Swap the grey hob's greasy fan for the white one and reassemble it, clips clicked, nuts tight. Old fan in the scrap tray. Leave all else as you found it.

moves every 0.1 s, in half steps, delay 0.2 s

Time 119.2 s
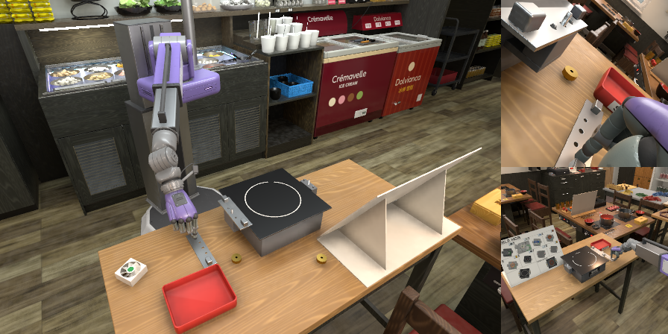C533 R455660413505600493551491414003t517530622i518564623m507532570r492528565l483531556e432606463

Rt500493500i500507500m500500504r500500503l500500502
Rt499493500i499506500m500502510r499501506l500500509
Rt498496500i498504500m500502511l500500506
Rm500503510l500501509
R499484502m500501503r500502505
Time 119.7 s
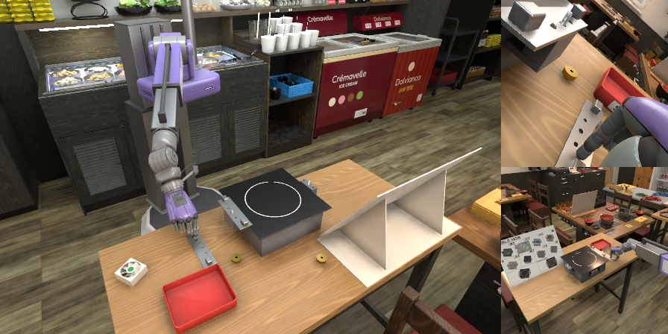C533 R455660413505600493551491414011t517525622i517569623m507533574r492529568l483530559e432606463

R503466504i499500500m500501503
R515438510m500501503r500501503l500502505
R534416522r500500502l500501502
R553404532m500501503r500500502l500501502
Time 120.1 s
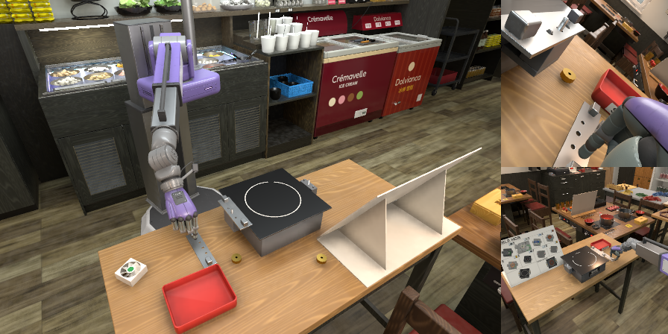C533 R456656414505600493551491414014t515524622i515571623m507535583r492531576l482531567e433601464

R566406538l500500502
R576412541
R579420543
R571446541500500500500
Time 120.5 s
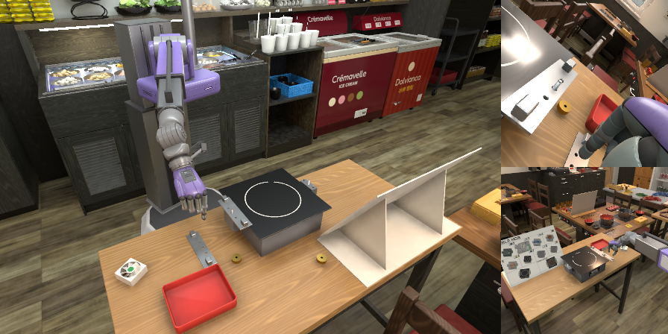C533 R465641418505600493551491414015t515524622i515571623m507536587r492531578l482532570e440590469

R557476534
R535496520
hold
R501500503
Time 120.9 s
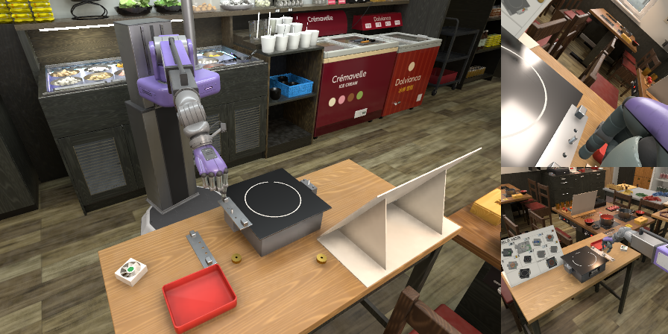C533 R479630426505600492551491414015t515524622i515571623m507536587r492531578l482532571e452580476

hold
R499498502
R500506500
R500524500
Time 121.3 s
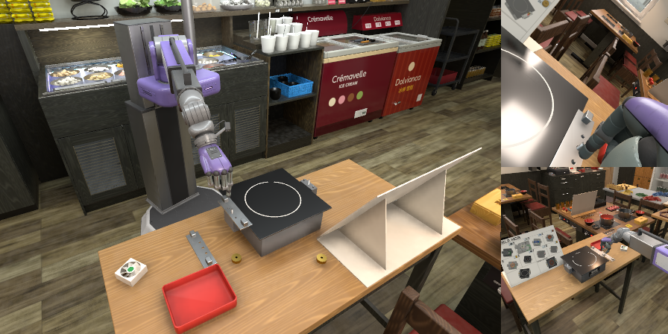C533 R480630427505600492551491414015t515524622i515571623m507536587r492531578l482532571e453581476

R499538502499498502500
R499538502
R499528502500500500500
hold
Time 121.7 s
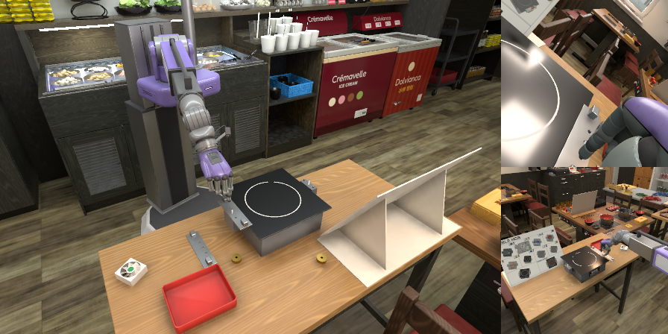C533 R480636427504600492551491415015t515524622i515571623m507536587r492531578l482532571e453585476

hold
hold
Rt500502500i500497500
Rt500504501i500495500
Rt500504500i501494499
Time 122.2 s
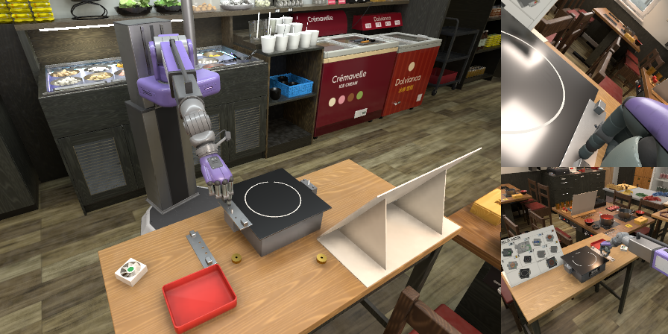C533 R480638427505600492551491414015t515524622i515571623m507536587r492531578l482532571e453587476

Rt500504500i501494499
Rt499505500i500497500
Rt500504500i500501500
Rt500504500i500501500
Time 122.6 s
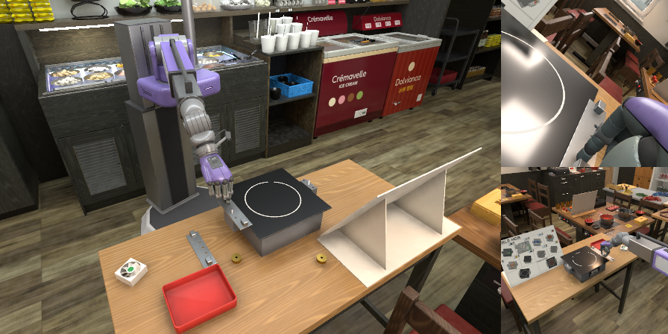C533 R480638427505600492551491414007t515528622i516564622m507536587r492531578l482532571e453587476

Rt500499500i500498500
hold
R500500500i500499500
Rt500508498i500498500m500500499r500500499l501500499
Rt501516495i501491498m500498496r500499496l501500497
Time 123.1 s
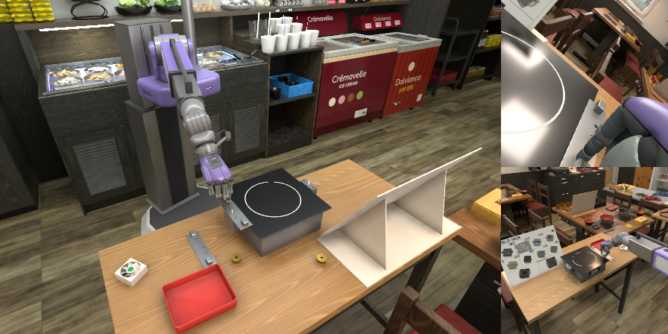C533 R480638427505600492551491414006t515529622i516564622m507536587r492531578l482532571e453587476

Rt502516495i502489498l502499496
Rt501511496i501492498m500498496r500499496l502499496
Rt501512496i501491498m500498496r500499496l501499496
Rt501513496i501490498m500498496r500499496l501499497
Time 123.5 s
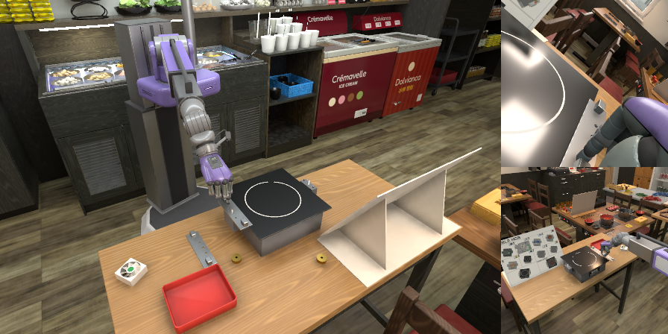C533 R480638427505600492551491414001t515532622i516563622m507535584r492530575l483531567e453587476

Rt502514495i502489497m500499496r500499496l501500497
Rt502519494i502484496m500499496r500499496l501500497
Rt502520493i502483495m500499496r500499496
Rt503521493i503482495m500499496r500499496l501500497
Rm500499496r500499496
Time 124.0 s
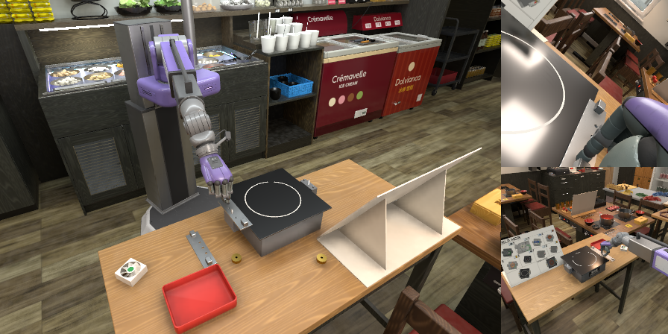C533 R480638427505600492551491414000t515533622i516562622m507532577r492529570l483530561e453587476

R497498501
R497494501m500500497r500500497l500501498
R497486501
R499476502
R499466502t502520492m500501498r499501498
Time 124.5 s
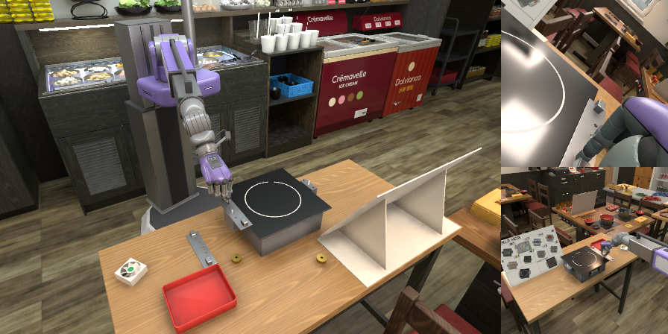C533 R480638427504600493551491414000t515533622i516563622m507531573r492528567l484530558e453587476

R490454502
R479444503
R451456504
R428482506
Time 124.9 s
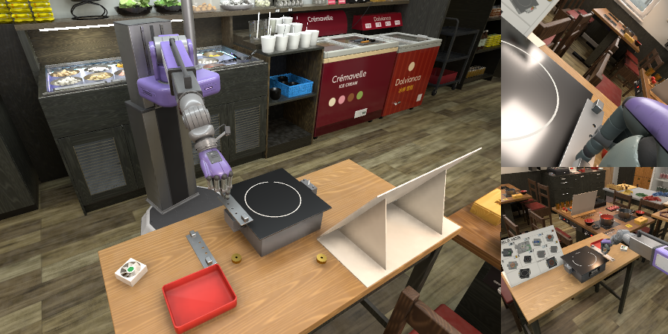C533 R480633427504600493551492414000t515533622i516563622m507532570r492529565l483531557e452582476

R424522504
R445558503
R470586502
R487596503
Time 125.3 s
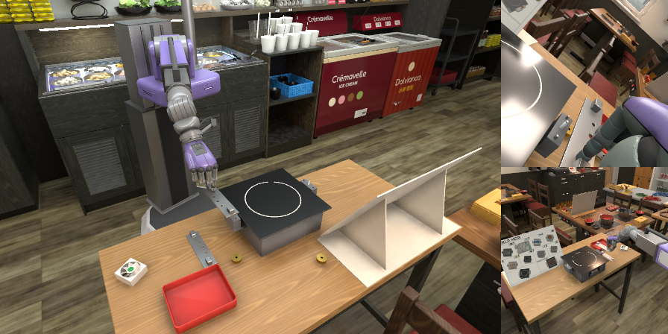C533 R468629428505600493551491414000t514533622i516563622m507533570r492529565l483531557e442579478

R496594503
R499586502
R499570502t504520492i502483495r500500498
R499556502
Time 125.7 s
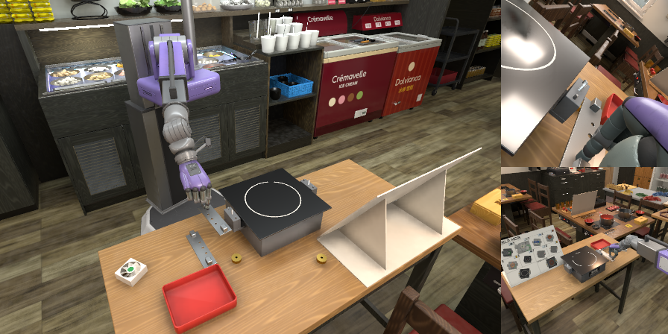C533 R465647428505600493551491414000t514533622i516563622m507533570r492529565l483531557e439594477

R499540502
R499530502t504519493i503481495
R499514502
hold
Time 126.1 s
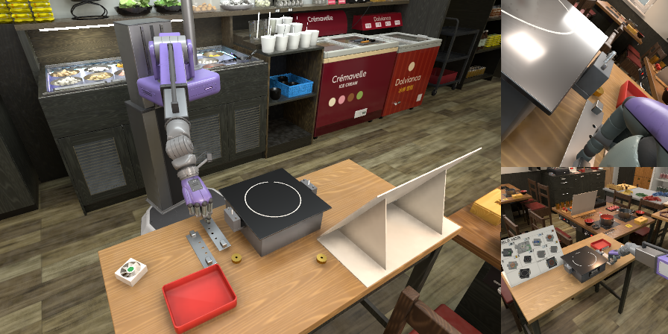C533 R464659428505600493551492414000t515534622i516564622m507533570r492529564l483531557e439605477

hold
R502502501t502515494i502486496
Rt501506498i501495499r500500499
Rt500499500i500499500r500500501
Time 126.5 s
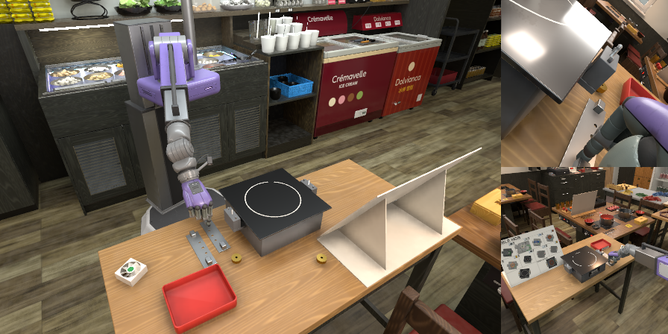C533 R464661428505600493551491414000t515534622i516563622m507533570r492529564l483531557e439606477

Ri500499500r499500500
Rt501499500i500499500r500500499
R499500502t501498500i500499500r500500499
Rt501496500i500502500
Rt501491500i500506500m500500503r500500503l500500502
Rt501488501i500508500m500501510r500500505l500499506
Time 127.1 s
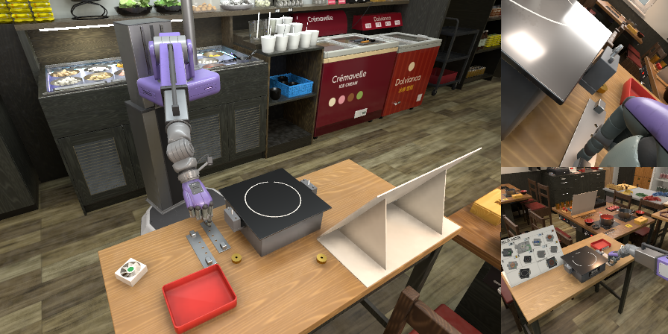C533 R465661428505600493551491414001t515533621i515565623m507533570r492529565l483531557e440606477

Rt500488501i499505500m500501507r499502509l499500507
Ri500501500m499503510l499501509
Rt500492501m499502507r499502506
Ri500499500m500502507r500501503l500501502
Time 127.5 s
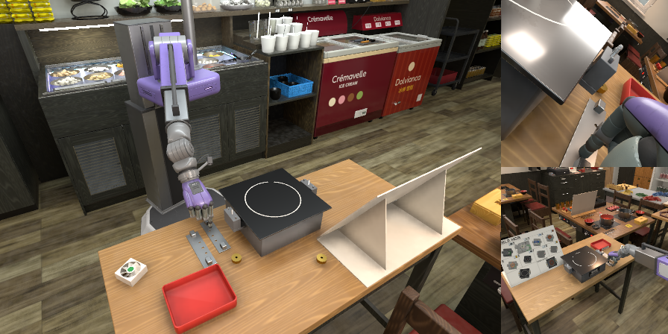C533 R465661428505600493551491414013t516525621i515572623m507533578r492529570l483530562e439606477

R499484502m500501503r500501503l500501502
R499462502t499496501m500501502l500501502
R509432509t499501501l500501504
R520410522502500501500t500505500
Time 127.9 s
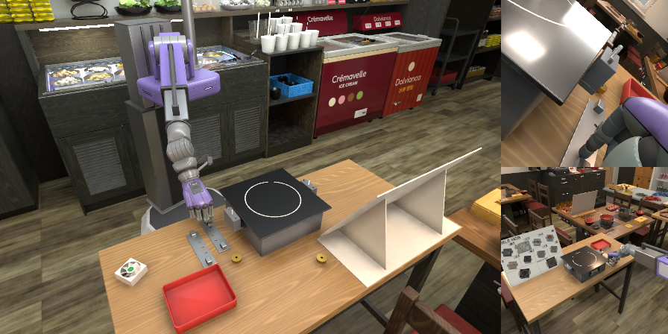C533 R465659428505600493551491414020t516519622i515571623m506536586r491531577l482532568e439604477

R536400536l500500501
R546402546504500502500l500500501
R557412556504500502500
R564422564504500502500t500501500
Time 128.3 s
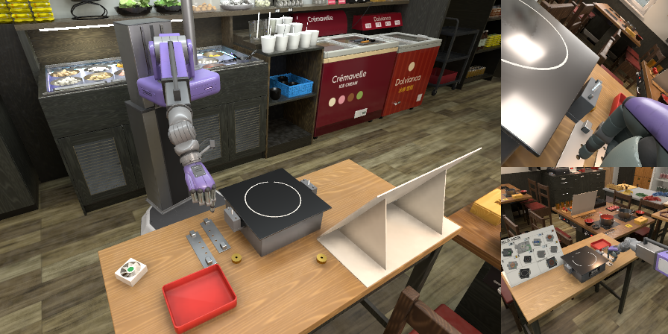C533 R468645431504600493551492414016t515522622i515571623m506536586r491532578l482533570e442592481

R570434569505500503500
R575440574505500503500l501500500
R576446575505498503500
R575446574505498503500
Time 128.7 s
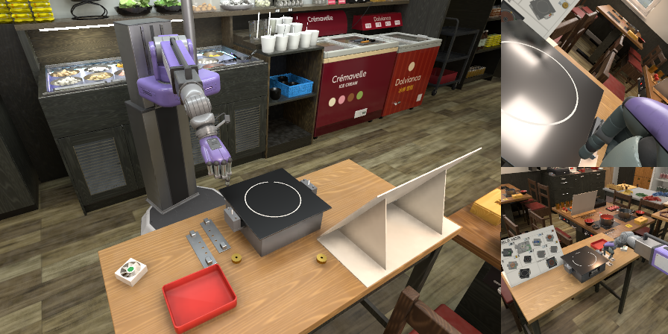C533 R480630443502600496551495414015t515523622i515571623m506536586r491532578l481532571e453579491

R564454564
R551462553504500500500
R531476532
hold
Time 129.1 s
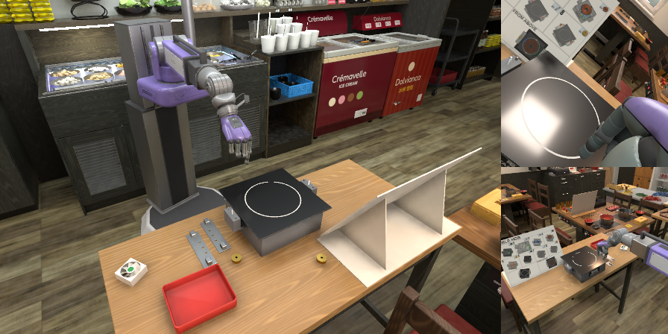C533 R494620457500600498551498414015t515524622i515571623m506536586r491532578l482532570e465570502

R501498503502500501500
hold
hold
hold
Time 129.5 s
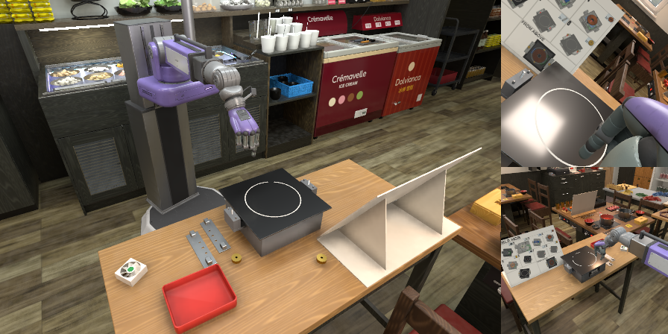C533 R498617461500600500551500414015t515524622i515571623m506536586r491532578l482532570e468567505

Ri500501500m500500501
Rt499493501i501509500m499505510r500500504l500500501
Rt499482502i502520499m498519525r498510524l500502511
Rt500472501i505527497m498547534r496531540l495521530
Rt500474499i504523496m499555526r496559536l490551532
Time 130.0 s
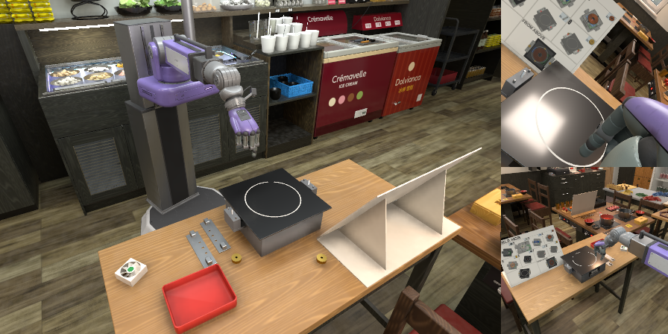C533 R498617462500600500551500414030t515517624i516580623m505542598r491533586l482532573e468567505

Ri504513497m500542511r498558518l489562516
Rt500492498m500525500l495542501
Rm500513499r501518497l499522493
Rr500510497l501509495
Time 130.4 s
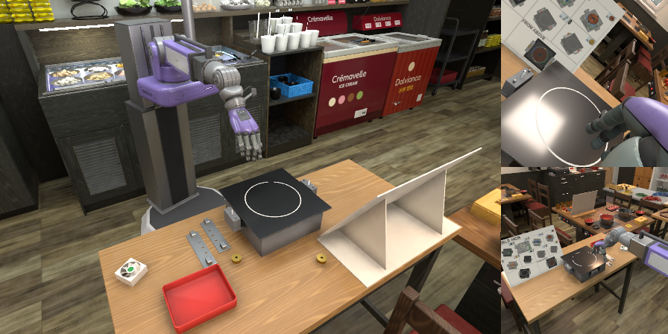C533 R498617461500600500551500414092t515492623i521602619m504595624r487592623l471587605e468567505

R497500501495500497500t500503500i500497501m500495500r500502498l501499501
R496504503487500491500t500507500i500494502m500490500r500495499l501494503
R495510504478500486500t500510500i500491503m500489500r500491500l500494503
R495514504471500483500t500510500i500490503m500490500r500490500l500496502
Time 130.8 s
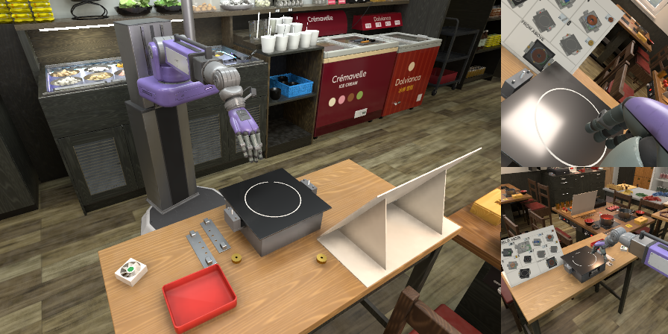C533 R498617461501600498551498414093t515492622i521601620m504601623r487602619l472597601e468567505

R499516502467500481500t500510500i500490502m500490500r500490500l500495502
R502518496466500478500t500511500i500490501m500490500r500489500l500493502
R505518489466500478500t500510500i500489501m500489500r500489500l500492503
R508518484464500477500t500508500i500489500m500489500r500489500l500493502
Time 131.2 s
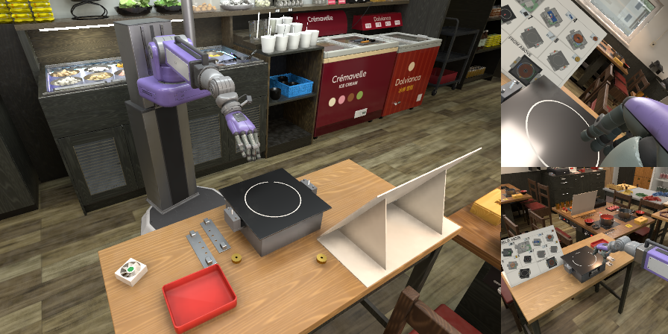C533 R499620461512597479550476417069t515504622i521589623m504587623r488590619l472590604e463575513

R509518482463502479500t500507500i500490500m500489500r500489500l500495502
R508518484465502480500t500506500i500492500m500489500r500489500l501494501
R506518492465500480500t500507500i500492500m500494500r500489500l501492501
R501520498466498478500t500507500i500493500m500494500r500495500l500490501
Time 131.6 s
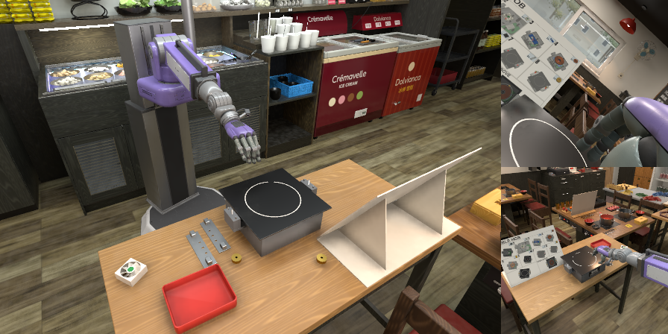C533 R501623457525587457544450425045t515515622i521576623m504573623r488576620l472582606e460587518

R495520504464500477500t500508500i500492500m500495500r500495500l500491501
R490520511464500477500t500508500l500492501
R486520520465500480500t500505500
R480520530465500480500t500505500
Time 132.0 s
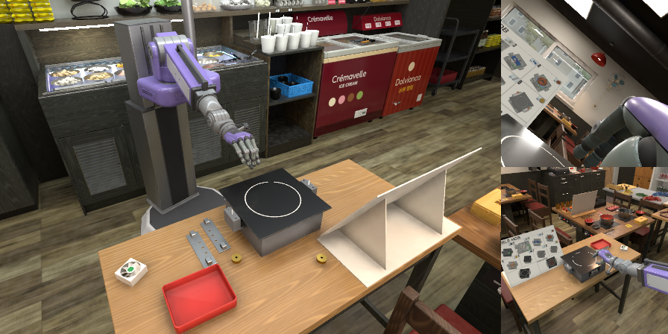C533 R502626456537570439536429440027t515524622i521566623m504565623r488567620l472570608e458600521

R480530535467500481500t500504498i500498499m500499499
R482550531471500483500t500503500i500501500m500500499
R487564520480500487500i500501500
R495566506490500493500m500501500
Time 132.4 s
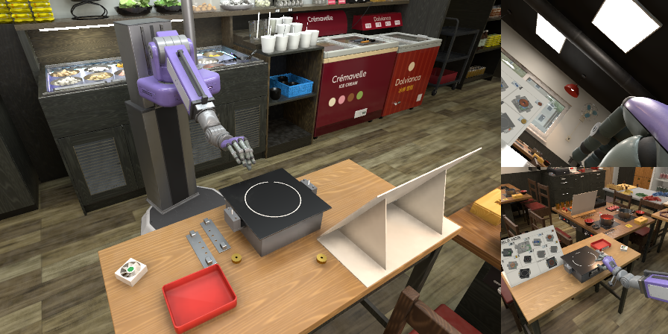C533 R498630462544549425525413458019t515530622i521563623m504564623r488565620l472567608e455615527

R501550498
R503526495
R501508498
hold
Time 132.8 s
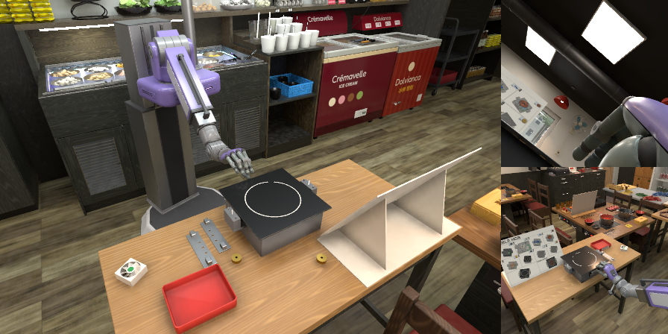C533 R498641463546542422521409464019t515530622i521565623m504565622r488565620l472567608e455630528

hold
R502498492
R507498486
R510498480
R510500480
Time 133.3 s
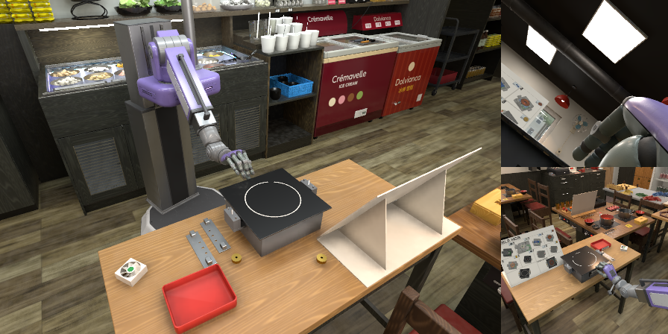C533 R498642462546542422522409464019t515530622i521565623m504565622r488565620l472567608e455631527

R510500480
R509498482
R505498489
R502498496
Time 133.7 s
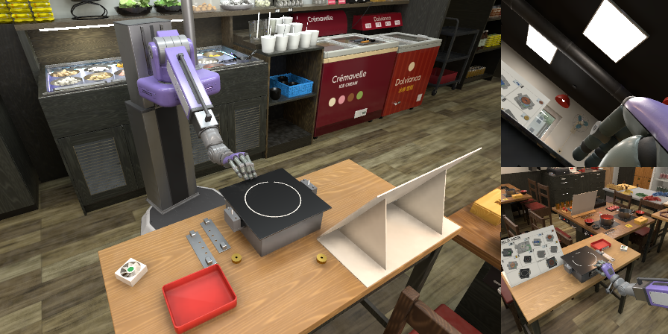C533 R501642458546542422522409464019t515530622i521565623m504565622r488565620l472567608e458631523

hold
hold
Rt500505500i500497500m500497501r500496500l500489499
Rt500506499i500496499m500496500r500495500l500488499
Rt500506499i500496499m500495500r500495500
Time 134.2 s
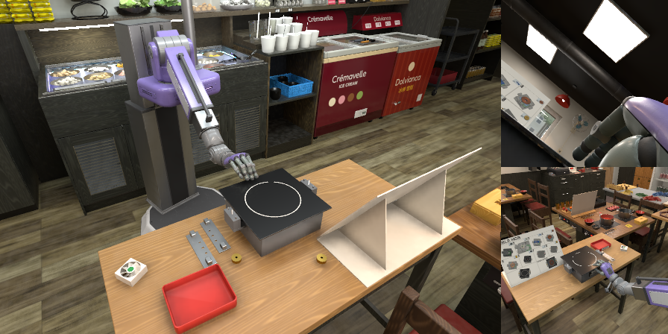C533 R501642457546542422522409464019t515530622i521565623m504565622r488565620l472567608e458631522

Rt500505500i500497500m500495500r500495500l500496499
Ri500499500m500495500r500495500l500498500
Rt500499500m500495500r500495500
Ri500498500m500495500r500495500
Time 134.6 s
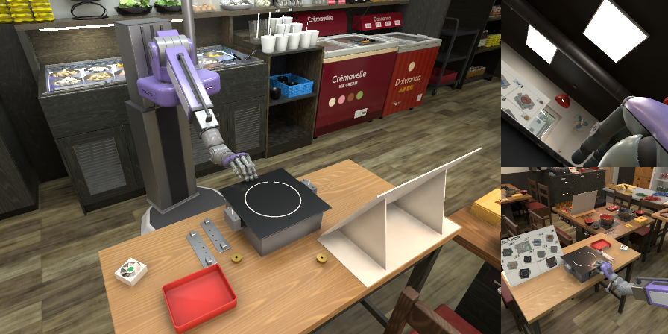C533 R501642457546542422522409464008t515537622i521560622m504559623r488559620l472555607e458631522

Ri500496499m500499500r500496500
Ri500495499
Rm500501499r500499500
Ri500497499
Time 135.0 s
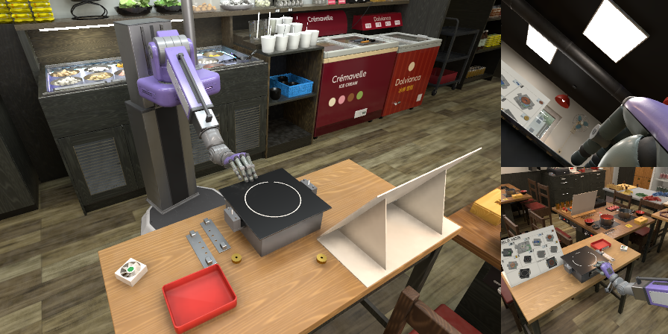C533 R501642457546542422522409464006t515535622i521557622m504556624r487554620l472554607e458631522

Rt500502499i500501500m500498499r500498499
Rt502520492i499491497m500493498r501495498l500498500
Rt505536480i499481492m501488495r501493497
Rt508544469i498475488m501485492r501491496
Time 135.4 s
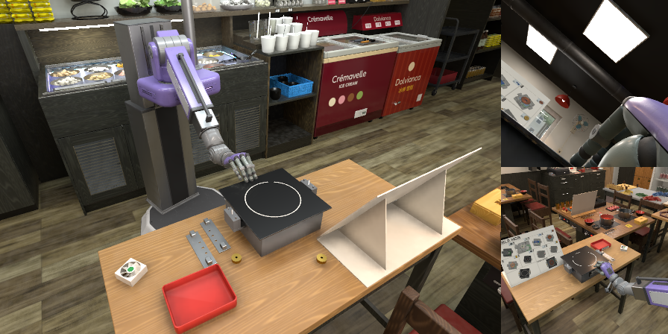C533 R501642457546542422522409464002t515538621i521554621m504555623r487553620l472553607e458631522

Rt508542469
R498496499t508543469i500476488m500485492l500499500
R500494500502500501500
R500488500504500502500i498477488
R500482500505500503500t507543468
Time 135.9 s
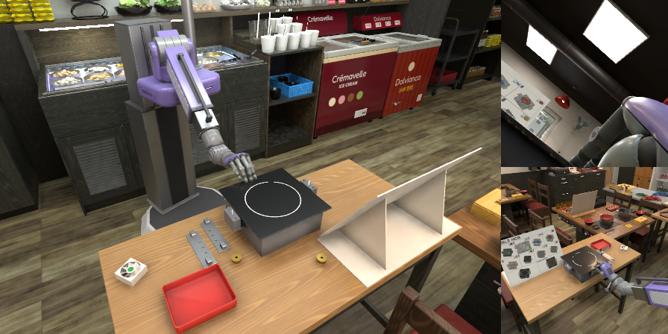C533 R501642457546542422522409464000t516539621i521552620m505554622r487552620l472552607e458632522

R498474499508500502500
R499468497510500503500
R500458496512500506500
R503448495514500507500
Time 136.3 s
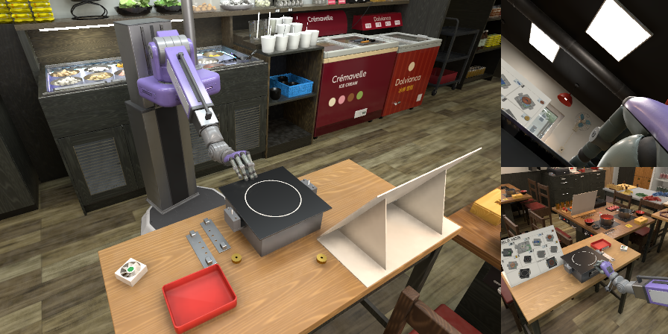C533 R501639457546545423523411462000t516539621i521552620m507553622r487552619l472551606e458628522

R505440491516500508500
R506436488518500509500
R509432482520502510500
R513430480520502510500
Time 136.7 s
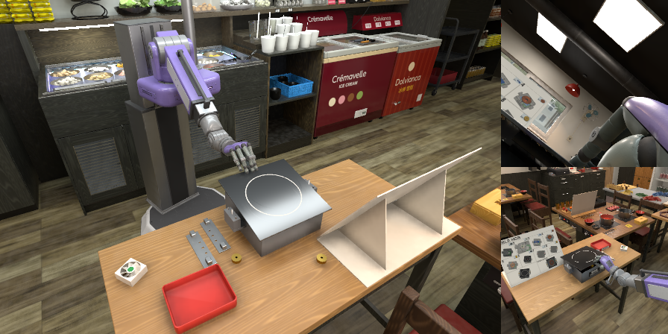C533 R502629456543555428528416453000t516539621i521552620m507553622r487552619l472551606e458612522

R514432478520500510500
R515432474520500510500
R515436470518502509500
R517436466517502511500
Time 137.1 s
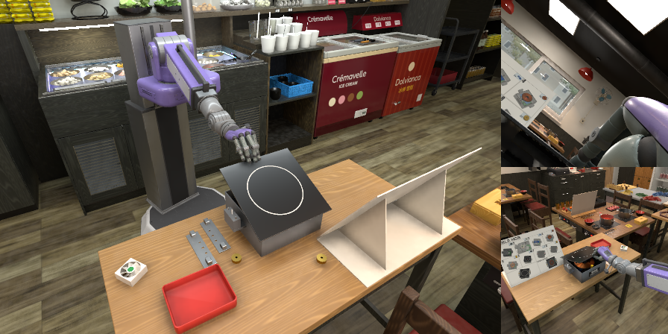C533 R504618452539566435534424444000t516539621i521552620m507553622r487552619l472551606e460599519

R519438463517500511500
R520442461518500509500m499485492r502491496
R521446459518500509500
R522448457518502509500
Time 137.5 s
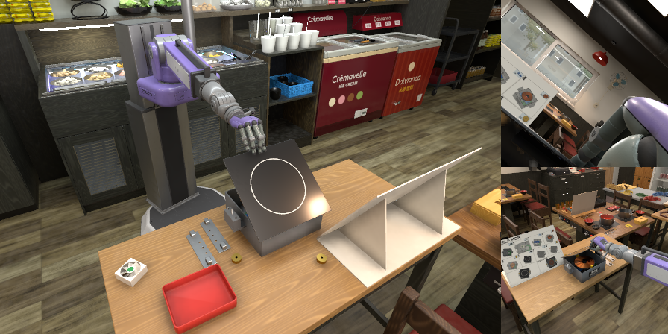C533 R508607446533576444539435435000t516540621i521552620m507553622r487553620l472551606e464583512

R524448454518502509500t508542469m502487493
R525452452520502510500
R527456451519500512500t508541470m501486492r502490495
R527458451517498511500m497483490
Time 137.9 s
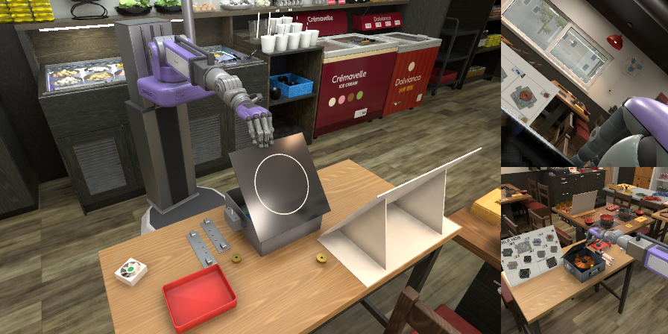C533 R512598438528584454543446428000t515540621i521553620m504553623r487553620l472551606e470570501

R527462451515494510500
R526466453517488511500m499485491
R526470453517484511500m501486492
R524472454519484512500
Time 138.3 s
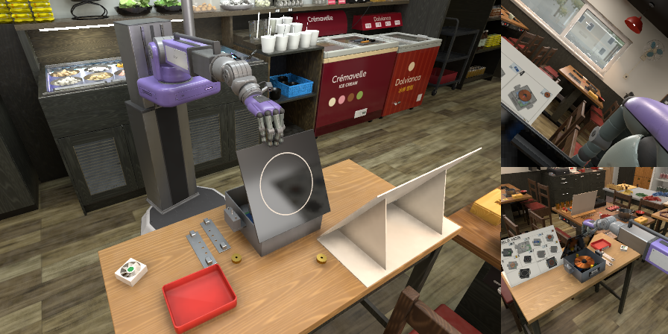C533 R519591428521592467550461423000t516541621i521553621m504553622r487552619l472551606e479556483

R524474454519484512500
R524478458518486514500t507540471i498474486r502493497
R522482462512488511500
R520486465508488506500
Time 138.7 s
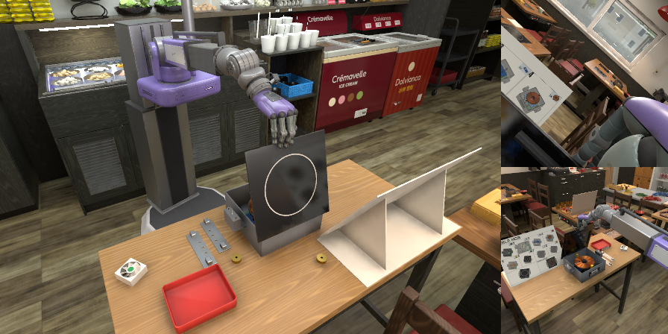C533 R524587419516597481561476425000t516541620i521554621m503553622r487551619l472551606e485547467

R515486470504492502500
R515486474500494500500t505539472i498471485r501495498
R512478477
R512466481
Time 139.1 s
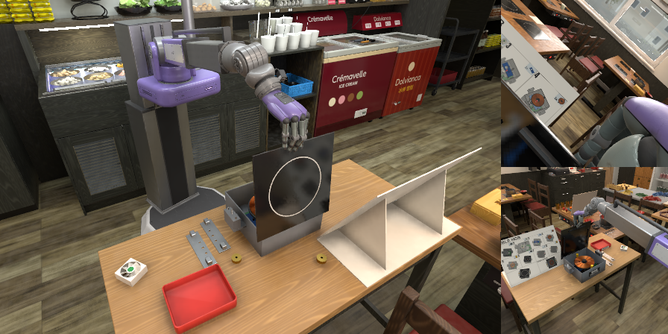C533 R528586412512598488567483428000t517542620i521556621m503552622r488550618l472551606e488544457

R508452484
R506444488t505537473i498469484
R504450493
R501468498
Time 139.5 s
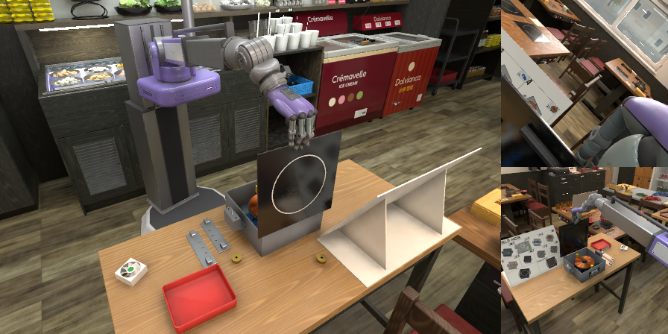C533 R530581408512598488568483429000t517543620i521556621m503553622r488550619l472551606e490540454

hold
hold
R503488508
R509482513t504537474m502486492
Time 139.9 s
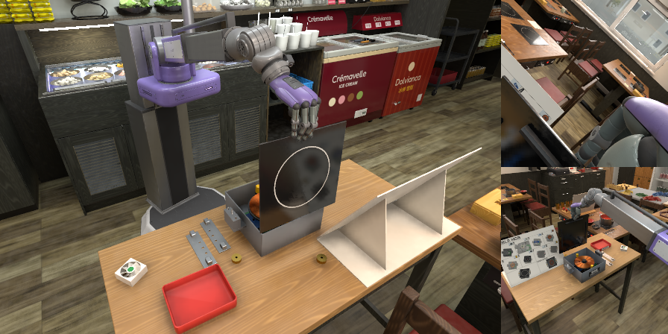C533 R531575407512598487568482429000t517543620i521556621m503552622r488550619l472551606e491535453

R520482523
R529484531
R540488541500498500500
R546488546
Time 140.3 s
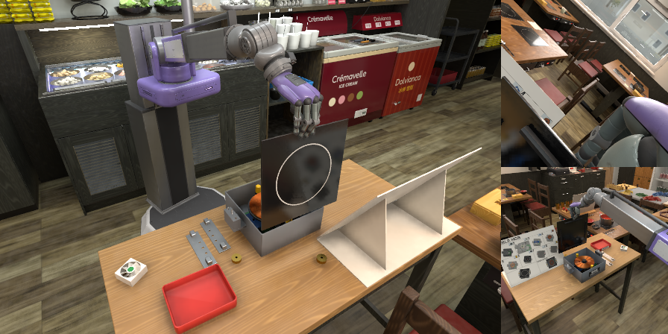C533 R533574410512598487568482429000t517543620i521556621m503552622r488549618l472551606e494534456

R555490555
R559490559
R563488566t503537474r500497499
R565488567
